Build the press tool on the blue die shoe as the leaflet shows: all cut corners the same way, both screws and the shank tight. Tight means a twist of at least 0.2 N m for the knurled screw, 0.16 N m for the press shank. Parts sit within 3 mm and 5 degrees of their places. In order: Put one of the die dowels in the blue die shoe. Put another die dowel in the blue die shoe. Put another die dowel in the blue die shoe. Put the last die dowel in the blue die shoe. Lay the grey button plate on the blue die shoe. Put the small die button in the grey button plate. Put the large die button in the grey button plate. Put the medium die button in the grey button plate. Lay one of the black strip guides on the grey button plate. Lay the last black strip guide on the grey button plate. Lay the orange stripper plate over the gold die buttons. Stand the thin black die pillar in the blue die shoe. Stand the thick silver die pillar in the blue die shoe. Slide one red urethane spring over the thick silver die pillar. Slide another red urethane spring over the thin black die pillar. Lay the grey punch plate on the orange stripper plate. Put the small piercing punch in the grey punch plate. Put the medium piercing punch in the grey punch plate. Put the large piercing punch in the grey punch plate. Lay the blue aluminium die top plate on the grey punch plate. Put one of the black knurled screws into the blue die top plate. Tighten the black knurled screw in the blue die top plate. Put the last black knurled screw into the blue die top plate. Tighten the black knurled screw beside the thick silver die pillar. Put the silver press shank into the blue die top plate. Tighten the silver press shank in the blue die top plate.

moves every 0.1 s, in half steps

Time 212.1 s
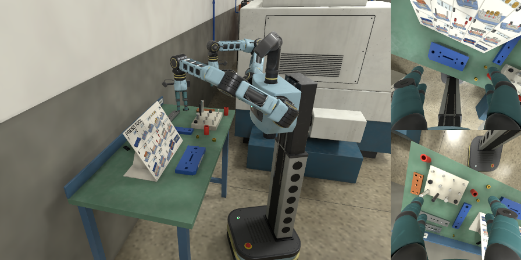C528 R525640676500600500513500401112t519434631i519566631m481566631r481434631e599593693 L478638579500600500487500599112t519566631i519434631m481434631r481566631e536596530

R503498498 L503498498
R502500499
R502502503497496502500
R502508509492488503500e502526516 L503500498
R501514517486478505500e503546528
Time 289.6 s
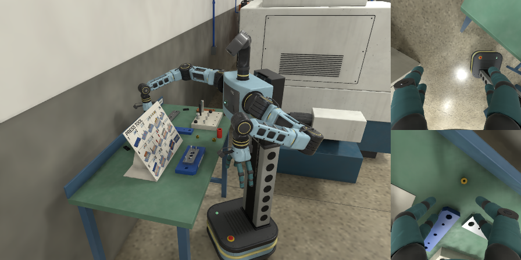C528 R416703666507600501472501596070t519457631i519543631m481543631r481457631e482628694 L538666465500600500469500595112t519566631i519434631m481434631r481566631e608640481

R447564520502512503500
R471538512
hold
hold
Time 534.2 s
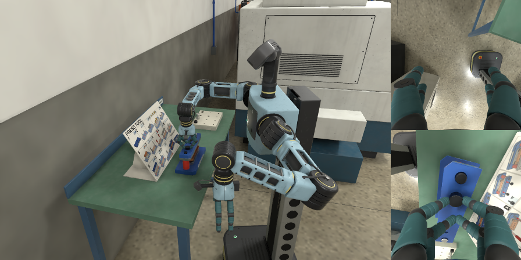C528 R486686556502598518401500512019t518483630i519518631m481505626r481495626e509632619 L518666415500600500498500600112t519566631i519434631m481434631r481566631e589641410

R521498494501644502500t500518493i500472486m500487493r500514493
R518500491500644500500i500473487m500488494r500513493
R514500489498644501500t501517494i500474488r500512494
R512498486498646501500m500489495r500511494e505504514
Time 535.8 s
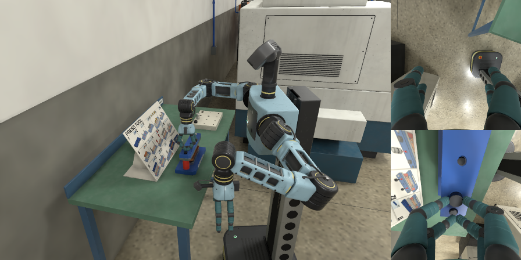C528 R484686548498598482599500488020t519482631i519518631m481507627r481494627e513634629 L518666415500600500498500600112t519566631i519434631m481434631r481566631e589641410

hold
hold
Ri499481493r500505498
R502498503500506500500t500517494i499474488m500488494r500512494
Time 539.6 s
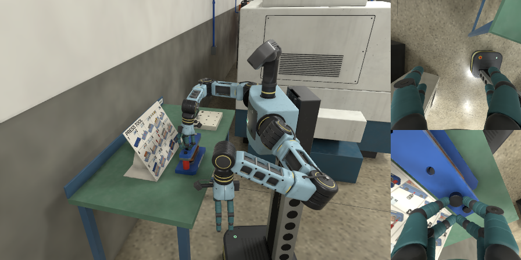C528 R481686550485598489558500419019t518483631i519518631m481506627r481495627e513633629 L518666415500600500498500600112t519566631i519434631m481434631r481566631e589641410

R501500504500528500500i498475489
R501498504500520500500i498475489
Ri498475489
Ri497475489
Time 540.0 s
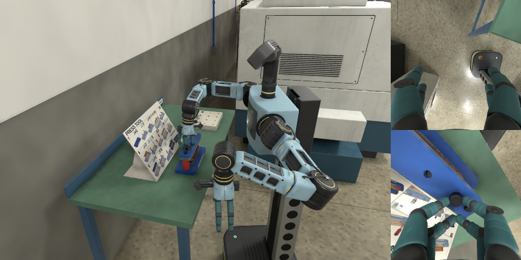C528 R481686550485598491550500413019t518482631i519518631m481506627r481495627e513633628 L518666415500600500498500600112t519566631i519434631m481434631r481566631e589641410

Ri497475489
Ri497475489
Ri497475489
R502498503500508500500i497475489r500510495
R501498504500516500500i497475489
R501498504500524500500i497475489
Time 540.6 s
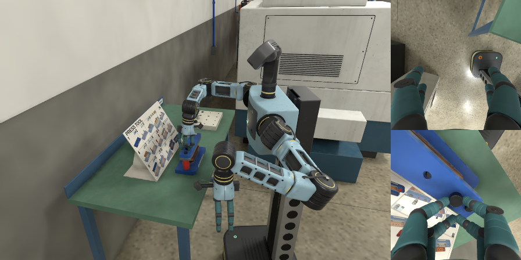C528 R481686550484598492546500411019t518482631i519518631m481506627r481495627e513633628 L518666415500600500498500600112t519566631i519434631m481434631r481566631e589641410

R501498504498530501500i497475489
R501498504498526501500i497475489
Ri497475489
Ri496475489
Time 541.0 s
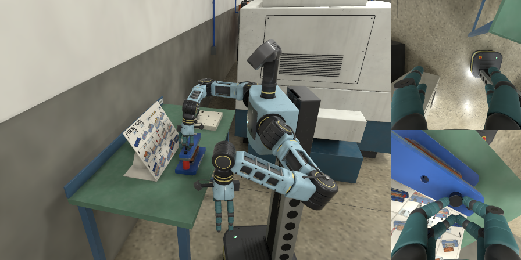C528 R481686551483598493535500406019t517482631i519518631m481506627r481494627e512633628 L518666415500600500498500600112t519566631i519434631m481434631r481566631e589641410

Ri496475489
Ri496475489
Ri496475489
R502500503500504500500i496476489
R501500504500514500500i496476489
R502500506500524500500i496476489
R502498506500532500500i496475489
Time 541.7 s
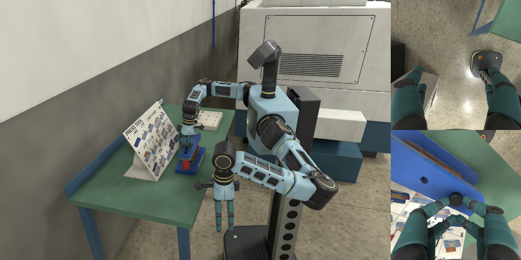C528 R481686551483598494531500405019t517482631i519518631m481506627r481494627e512633627 L518666415500600500498500600112t519566631i519434631m481434631r481566631e589641410

R500498507500534500500t502516494i496475489
R502500506500526500500i495475489
Rt502515494i495475489
Ri495476489m500491495
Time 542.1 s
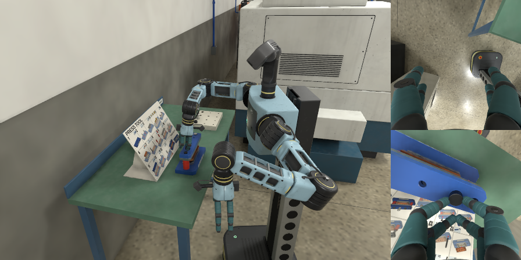C528 R480686551482598497515500401019t518483631i519518631m481506627r481494627e512633627 L518666415500600500498500600112t519566631i519434631m481434631r481566631e589641410

Ri495476489
Ri495476489
Ri495476489
R505498504500500500500t501507498i497487496m500495498r500505498
R505496504500498500500t499500500i500500501m500499500r500499500
R506496501500476500500t500498500i500502500m500502500r500498500
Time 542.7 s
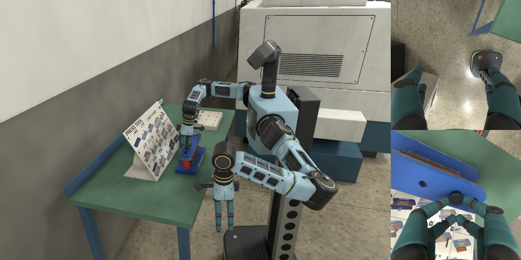C528 R480686551482598497515500401022t517482631i519519632m481507628r481493628e512633627 L518666415500600500498500600112t519566631i519434631m481434631r481566631e589641410

R506496495500442500500t500496500i500504500m500504500r500496500
R510498490500408500500t501495499i500505499m500510501r500491501
R510500487500392500500m500511502r500489502
R508502491500406500500t501499500i500501500m500511503r500489503
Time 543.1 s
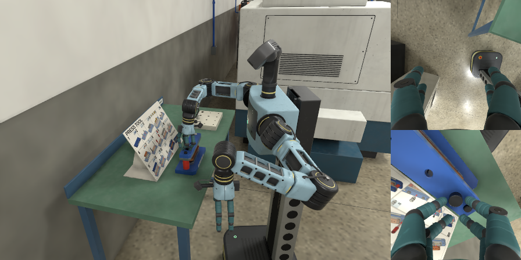C528 R482686550486598489561500421031t518477631i519524631m481516629r481484629e513634628 L519666415500600500498500600112t519566631i519434631m481434631r481566631e589641410

R506500495500440500500i500499500r500492502
R503500500m500505502
Rm500503501r500497501
hold
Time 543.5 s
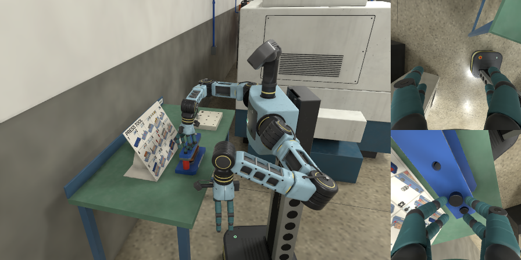C528 R482686549488598487574500433029t519477631i519523631m481521631r481479631e513634629 L518666415500600500498500600112t519566631i519434631m481434631r481566631e589641410

hold
Rt500505500i500495500m500495500r500505500
Rm500495500
Rt500505500i500495500r500505500
Rt499500500i500499500m500495500r500505500
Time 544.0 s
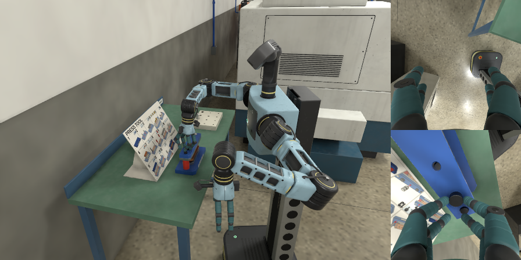C528 R482686549488598487574500433023t519481631i519520632m481517631r481483631e513634629 L518666415500600500498500600112t519566631i519434631m481434631r481566631e589641410

Rt500510496i500484494m500486495r500514495
Rt500520491i500470485m500473486r500527486
Rt500525487i500462477m500468479r500532479
R503498500t500523489i500465480m500478486r500522486
Rt500523489i500465480
hold
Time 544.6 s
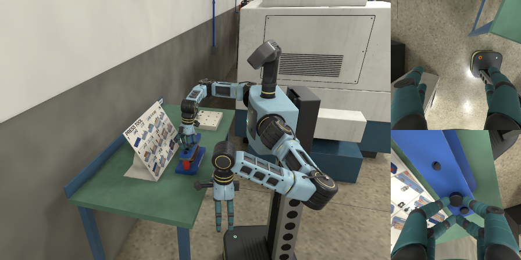C528 R482686549488598487574500433019t519483630i519518631m481505626r481495626e513634629 L518666415500600500498500600112t519566631i519434631m481434631r481566631e589641410

hold
Rt500523490i500465481
R501498502500502500500m500480488
R501498502500512500500
R500498503500524500500i500466481r500520488
R499498506500534500500e498490497
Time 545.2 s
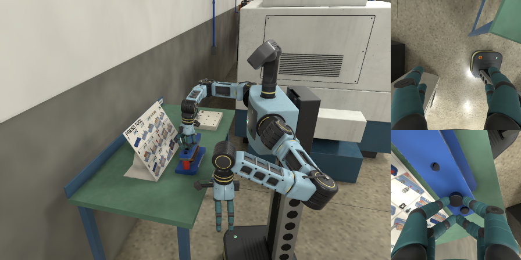C528 R482686549487598487571500429019t518483630i519518631m481505627r481495626e513634629 L518666415500600500498500600112t519566631i519434631m481434631r481566631e589641410

R499498506500538500500t500522490i500467482m500481488r500519488
R499498506500538500500
R499498506500538500500t501521491i500468483m500482489r500518489
R499498506500540500500
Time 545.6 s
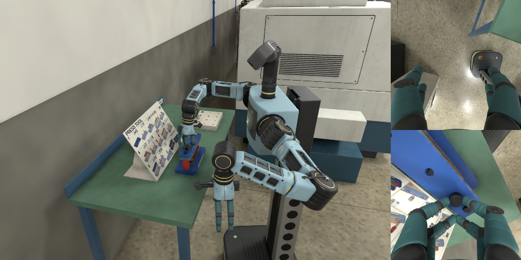C528 R481686550486598490557500418019t517483630i519518631m481505627r481495627e513633628 L518666415500600500498500600112t519566631i519434631m481434631r481566631e589641410

R499498506500538500500
R501498504500528500500i499469484
R504498505
Ri499470484m500483490r500517490
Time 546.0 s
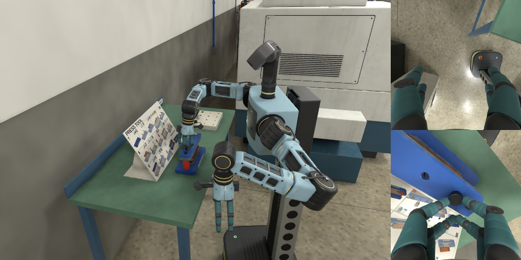C528 R481686550484598493540500409019t517483630i519517631m481505627r481495627e512633628 L518666415500600500498500600112t519566631i519434631m481434631r481566631e589641410

Ri499470484
Rt502520491i499470484
Ri498470484
Rt501511497i499484494m500491496r500509496
R504498502500498500500t499500500i500500501m500500499r500500499
R506498501500474500500t500498500i500502500m500502500r500498500
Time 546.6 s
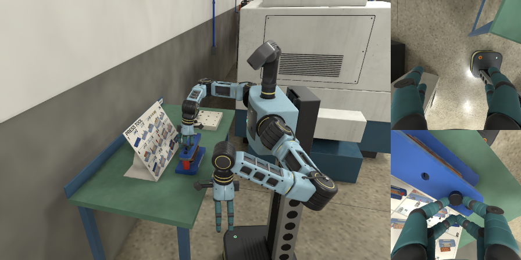C528 R481686550484598493540500408020t517482631i519518631m481506627r481494627e512633628 L518666415500600500498500600112t519566631i519434631m481434631r481566631e589641410

R509500496500432500500t500496500i500504500m500504500r500496500
R511500494500416500500i500504499
R508500497500436500500m500503500r500497500
Rt501500500i500501500m500508502r500492502
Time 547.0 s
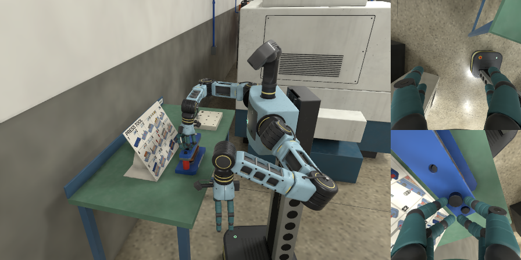C528 R482686549487598488568500426028t517478631i519522631m481509627r481491627e513634629 L519666415500600500498500600112t519566631i519434631m481434631r481566631e589641410

Rt501500500m500510503r500490503
R501498502m500510503r500490503
Rm500507502r500493502
Rt501505500i500495500m500499501r500502501
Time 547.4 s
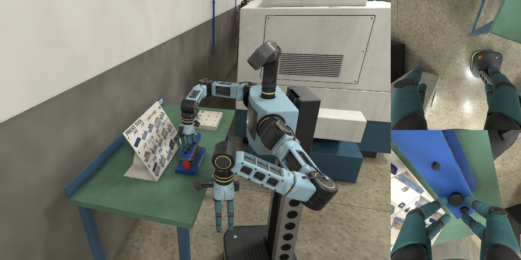C528 R482686549488598487573500432028t518478631i519523631m481520630r481480630e513634629 L518666415500600500498500600112t519566631i519434631m481434631r481566631e589641410

Rr500503501
Rt500505500i500495500m500497501
Rt500499500i500501500m500497501r500504501
Rt500505498i500492497m500494498r500507497
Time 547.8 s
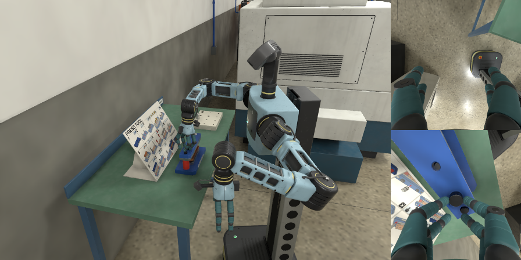C528 R482686549488598487573500432023t519481631i519520631m481517631r481483631e513634629 L518666415500600500498500600112t519566631i519434631m481434631r481566631e589641410

Rt500516494i500476490m500480491r500521490
Rt500525488i500464481m500469481r500531481
Rt500525488i500463479m500472482r500528482
Ri500464480m500478486r500522486
Rt500523489i500465481m500479487r500520488
Rt500523490i500466482m500480488r500519488
Rt500522490i500467482
Ri500467483m500481489r500518489
Ri500468483
R503498500500502500500
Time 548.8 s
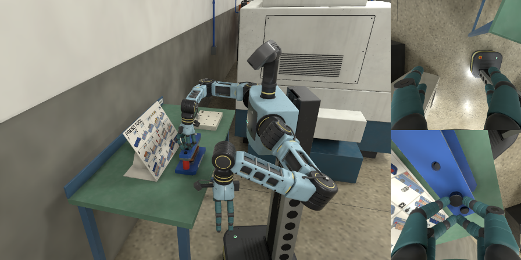C528 R482686549488598487573500432019t519483630i519518631m481506627r481496626e513634629 L518666415500600500498500600112t519566631i519434631m481434631r481566631e589641410

R501498502500512500500
R501498504500524500500t500521491i500468484m500482490r500517490
R499498506500534500500
R499498506500538500500i500469484
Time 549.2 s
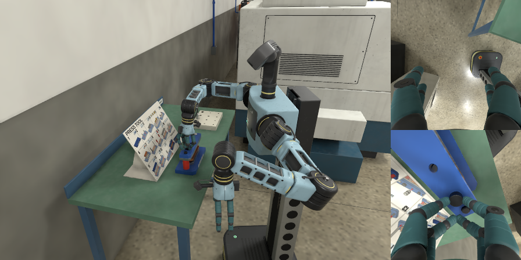C528 R482686549487598488565500424019t518483630i519518631m481506627r481496626e513634629 L518666415500600500498500600112t519566631i519434631m481434631r481566631e589641410

R499498506500538500500
R499498506498538501500t501521491i500470485m500483490r500516490
R499498506500540500500
R500498507500538500500
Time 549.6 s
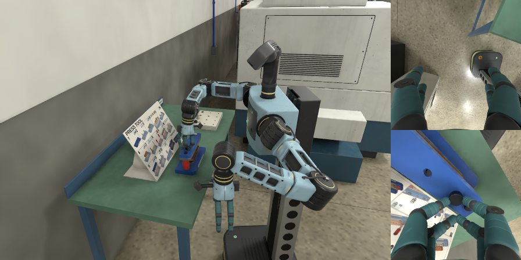C528 R481686550485598490550499414019t517483630i519518631m481506627r481496626e513634628 L518666415500600500498500600112t519566631i519434631m481434631r481566631e589641410

R502498506500528500500t501519492i499471486m500484491r500515492
hold
R505498504i499472486m500485491
Ri499472487m500485492r500514492
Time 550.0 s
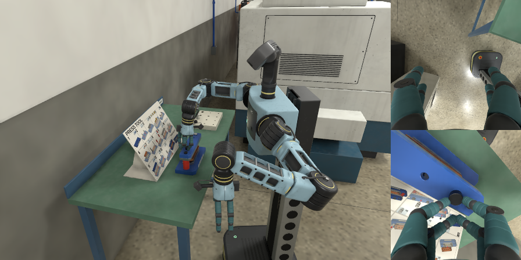C528 R480686550483598493538499407018t517483630i519518631m481506627r481495627e512634628 L518666415500600500498500600112t519566631i519434631m481434631r481566631e589641410

Rt502518493i499473487
Ri499473487m500486492
R505498504500500500500t501509497i499486495m500493497r500507497
R505498504500498500500t499500500i500499500m500500499r500500501
R508500501500472500500t500498500i500502500m500502500r500498500
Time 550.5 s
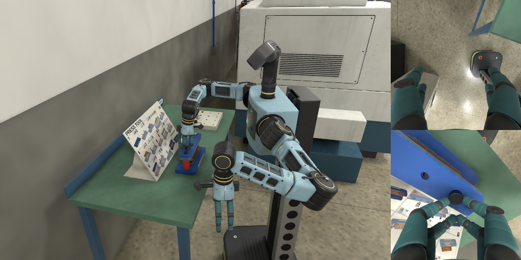C528 R481686550483598493538500408021t517482631i519519631m481508628r481494628e512634628 L518666415500600500498500600112t519566631i519434631m481434631r481566631e589641410

R512500496500428500500t500496500i500504500m500504500r500496500e504494509
R512500493500412500500t500496500i500504500m500504500r500496500e504496505
R508498494500432500500
R503500498t500499500i500501500m500506501r500493501
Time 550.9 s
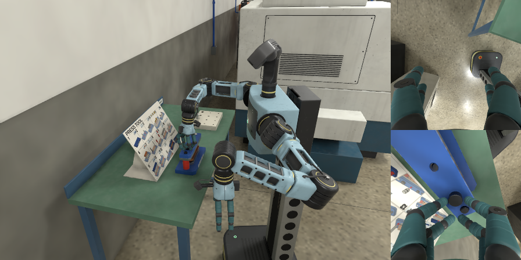C528 R482686549488598487572500431029t517478631i519523631m481512628r481490628e513633629 L519666415500600500498500600112t519566631i519434631m481434631r481566631e589640410

Rt501500500m500508502r500490502
Rm500509503r500490503
Rt501500500r500492502
Rt501505500i500495500m500499502r500501502
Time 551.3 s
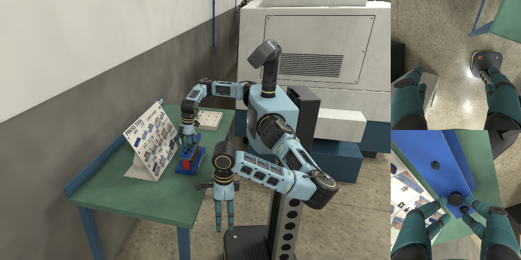C528 R482686549488598486573500432029t518478631i519523631m481520630r481480630e513633629 L518666415500600500498500600112t519566631i519434631m481434631r481566631e589640410

R502498503r500503501
Rt501505500i500495500
Rt500501500i500499500r500501500
Rt500510496i500484494m500486494r500514494
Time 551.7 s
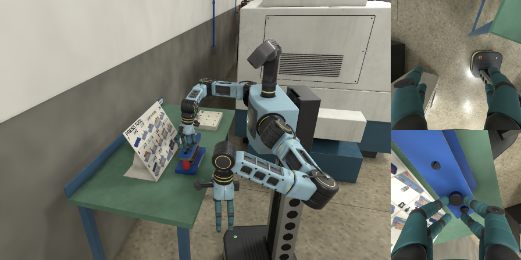C528 R482686549488598486573500432023t519481632i519520631m481516631r481484631e513633629 L518666415500600500498500600112t519566631i519434631m481434631r481566631e589640410

Rt500520491i500470486m500473486r500527486
R502500503t500525487i500464479m500468480r500532480
Rt500523489i500466480m500478486r500522486
Ri500466481r500521488
Rt500522490m500480488r500520488
Ri500467482
hold
R502498503500502500500t500521491m500481489r500519489
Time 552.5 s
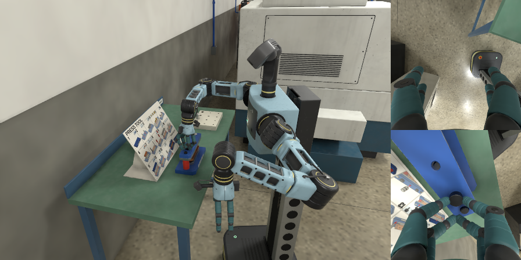C528 R482686549488598486573499432019t518483630i519518631m481505627r481495627e513633629 L518666415500600500498500600112t519566631i519434631m481434631r481566631e589640410

R502498503500512500500
R501498504500524500500i500468483r500518489
R499498506500532500500
R500498507500538500500t500520491i500469484m500482489r500517489
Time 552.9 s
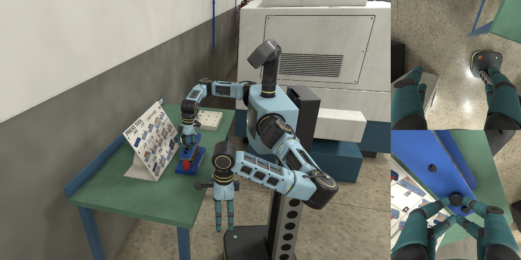C528 R482686549487598488564499423019t518483630i519518631m481506627r481495627e513633629 L518666415500600500498500600112t519566631i519434631m481434631r481566631e589640410

R500498507501538502500i500470485m500483490r500517490
R500498507501540502500t501520492
R499498506500540500500r500516490
R500498507500538500500
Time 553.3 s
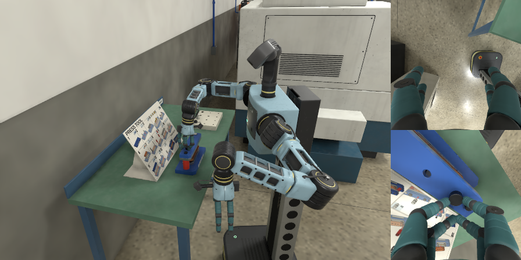C528 R481686550484598491548500412018t517483630i519518631m481506627r481495627e513633628 L518666414500600500498500600112t519566631i519434631m481434631r481566631e589640410

R502498506500526500500
Rt502518492i500472486m500485491r500515491
R505498504500506500500t502517493i500473487m500485492r500514492
Rm500486492
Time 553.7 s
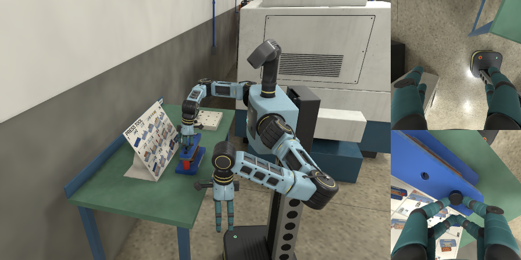C528 R481686550483598493538500407018t517483630i519518631m481506627r481495627e512633628 L518666415500600500498500600112t519566631i519434631m481434631r481566631e589640410

Rt502516494i499474488m500486493r500513493
Ri499474488m500487493
R506498505500500500500t501508497i500486495m500493497r500507497
R506498505500498500500t499500500i500501500m500500499r500500499
R508498501500472500500t500498500i500502500m500502500r500498500
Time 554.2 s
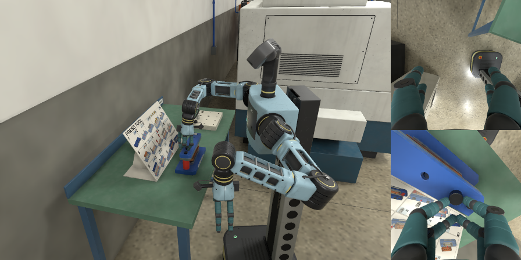C528 R481686550483598493538500408021t517482631i519520631m481507627r481494627e513633628 L518666415500600500498500600112t519566631i519434631m481434631r481566631e589640410

R512500496500428500500t500496500i500504500m500504500r500496500
R511500492500412500500t501495500i500504500m500509502r500490502
R508500494500434500500t501495500i500504500m500511503r500488503
Rt501498500i500501500m500511503r500489503
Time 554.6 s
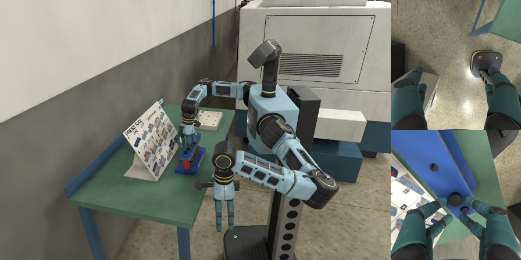C528 R482686549487598487572500430031t518476631i519524631m481516629r481484629e513634629 L519666415500600500498500600112t519566631i519434631m481434631r481566631e589640410

Rt501500500r500492502
R501498502500498500500m500505501r500495501
hold
hold
Rt500505500i500495500m500496500r500504500
